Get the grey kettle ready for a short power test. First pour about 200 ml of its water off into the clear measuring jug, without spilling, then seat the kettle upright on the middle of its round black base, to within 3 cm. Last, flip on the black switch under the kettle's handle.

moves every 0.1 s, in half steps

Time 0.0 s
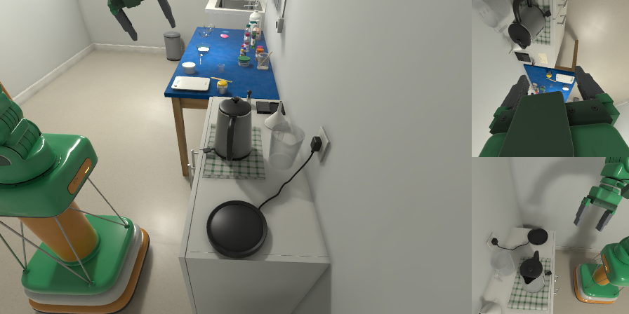C543 R448545416525590536406532487094e368477371

hold
R502508498498496500500
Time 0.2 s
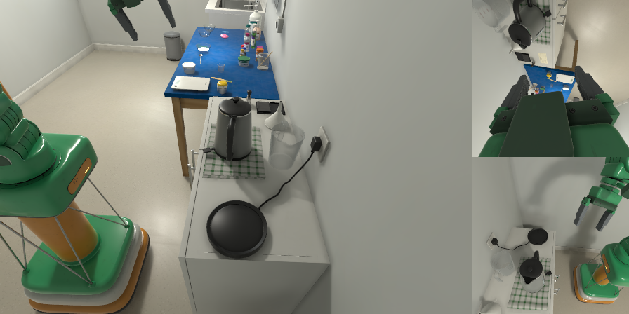C543 R448546416525590536406532486094e368476371

R508518496494492498492
R520538493486484493500
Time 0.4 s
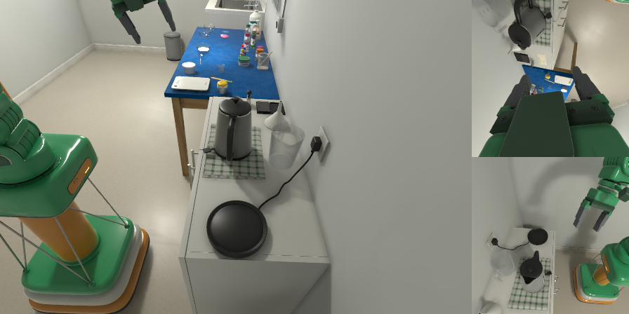C543 R450548415525591535407532482086e369477371

R535558488479476489493
R545576484473468484500
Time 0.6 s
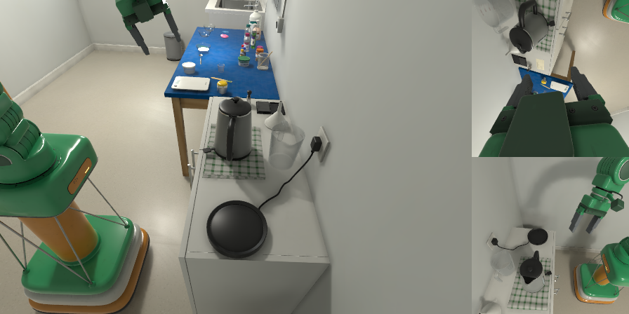C543 R454556414525592529411534469079e373479373

R549586483469464482493
R553588481467462480500
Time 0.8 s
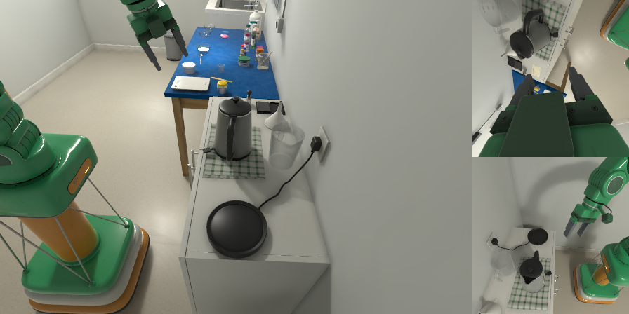C543 R460565412528594522419535453072e379481376

R555590479467460480493
R553590481467460482500
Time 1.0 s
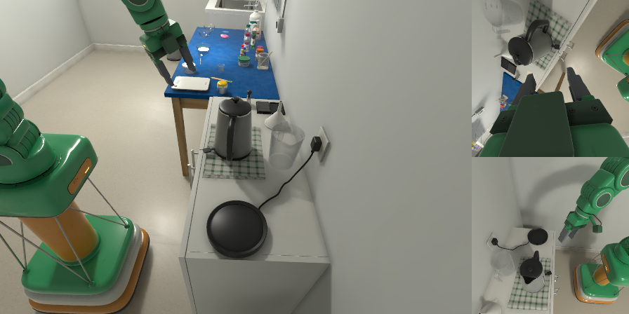C543 R464573410530594517427534441065e385485379

R553588481465462482494
R553588481465462480500
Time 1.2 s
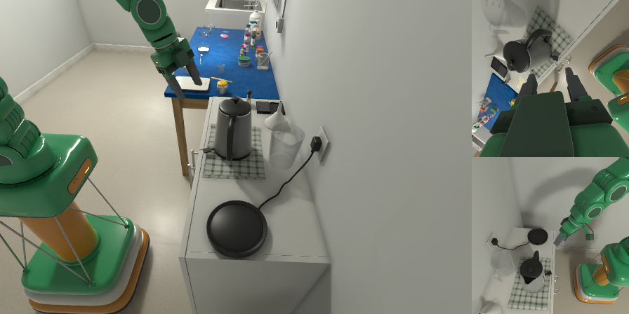C543 R471585408536593507441529424059e390488383

R553590483467460480494e550544537
R551590483467460480500
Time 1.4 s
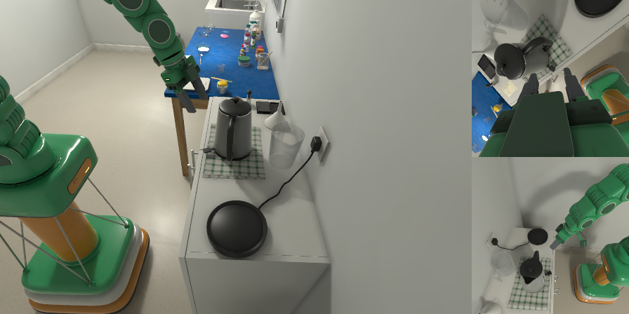C543 R477595406541591502456522413053e396493387

R549586485467460480500
R539588488469462482500
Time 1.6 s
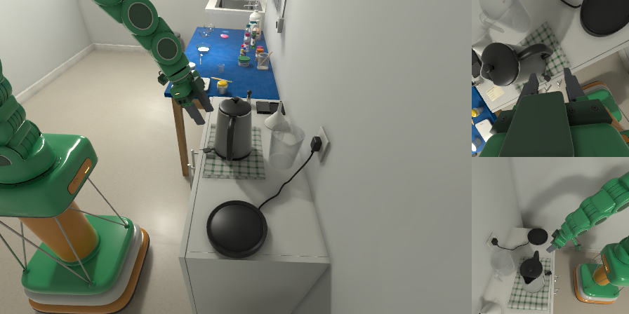C543 R482604404547588497470513406053e401498393

R527584491471464482500
R516564495477472485500
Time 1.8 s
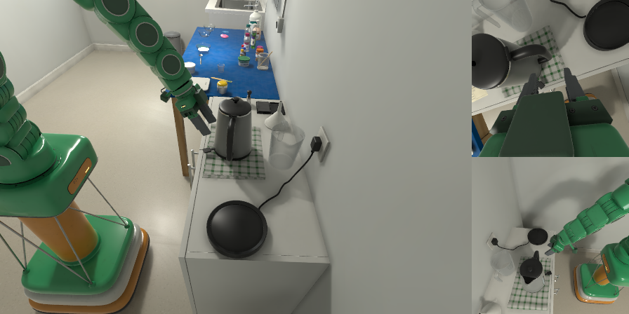C543 R484613404552585495483504402053e405504400

R506544498485482489497
R502522500492490494500
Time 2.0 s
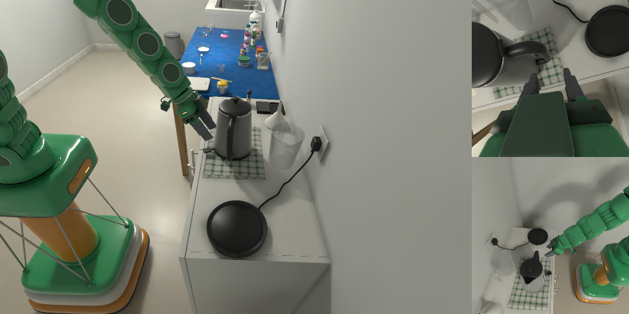C543 R485617403555583493488500401050e406508406

R500508498
hold
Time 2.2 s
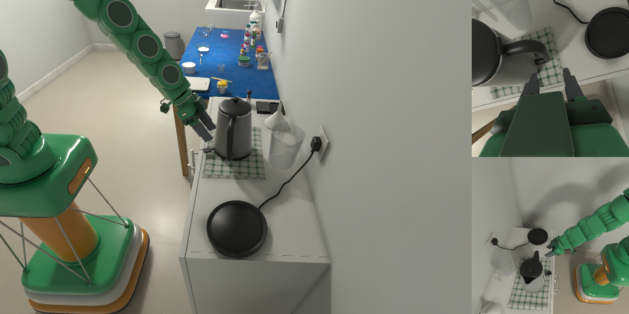C543 R485618403556583493489500401050e406509407

hold
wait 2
R510504503500500498500
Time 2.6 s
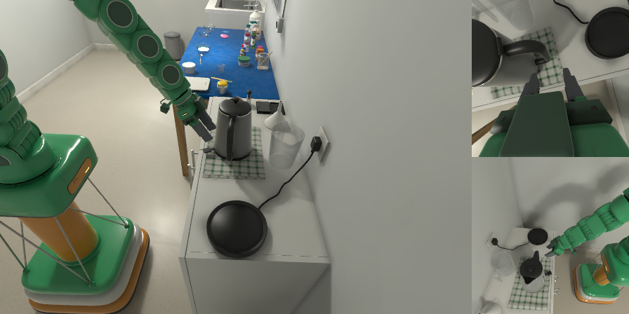C543 R485618403556583494489500401050e407509407

R520510503500500496500
R536520502498500492500
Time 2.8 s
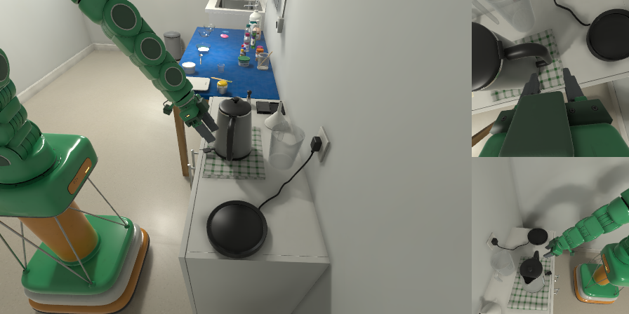C543 R488619404557582494489500401050e408510408

R550528501499500488500
R556536501499500488500
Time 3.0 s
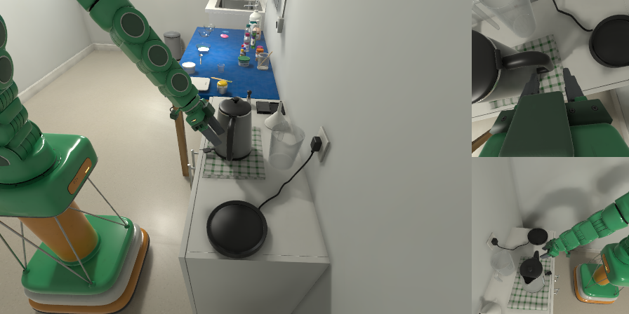C543 R494623404561579493489500401050e412515413

R554542499
R546542497
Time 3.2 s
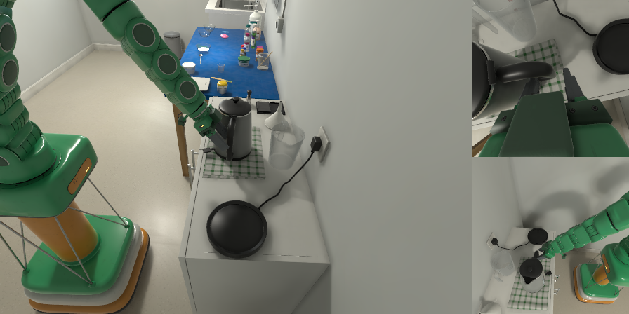C543 R500628404562578493489500401050e417520416

R538534494
R528526496500500498500
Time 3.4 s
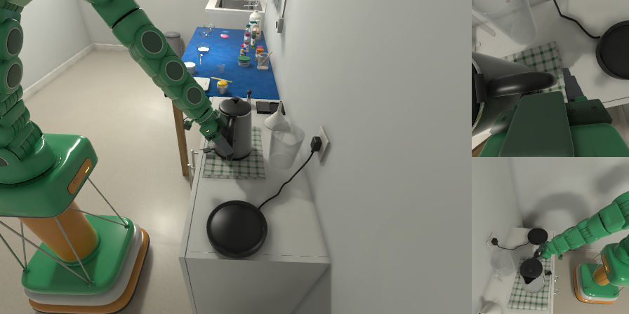C543 R503630403562578493489500401050e422524416

R518518497
R510506499
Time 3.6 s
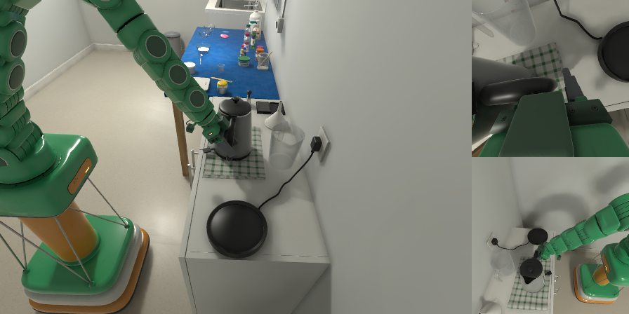C543 R505633403562578493489500401050e424526416

hold
R500498500
R500500500500500500460
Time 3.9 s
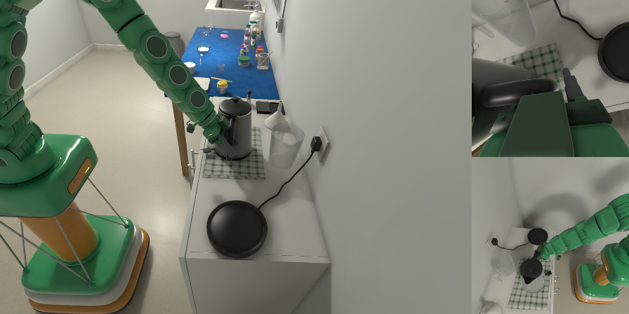C543 R505633403562578493489500401050e425527416

R500500500500500500460
R500498500500500500460
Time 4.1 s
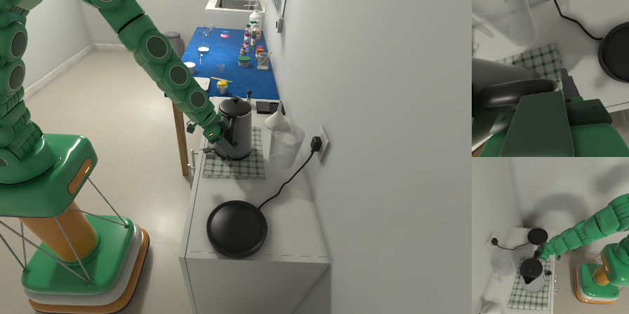C543 R505633403562578493489500401035e425527416

R500498500500500500465
hold
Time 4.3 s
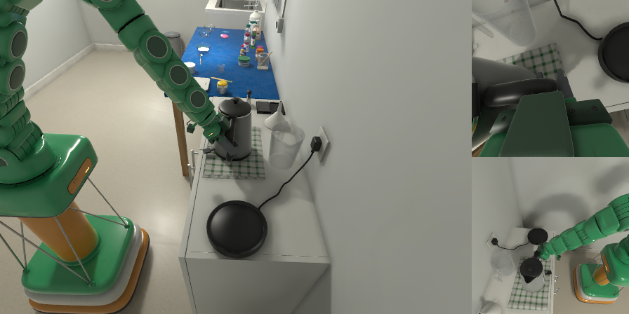C543 R505633403562578493489499401027e425527417

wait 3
R500492502496500500500
R502482508492500500500
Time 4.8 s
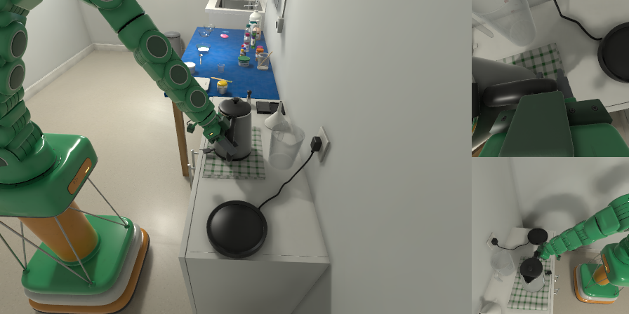C543 R505633403562578492489499401027e424527418

R503468518484500501500
R502454528478500503500
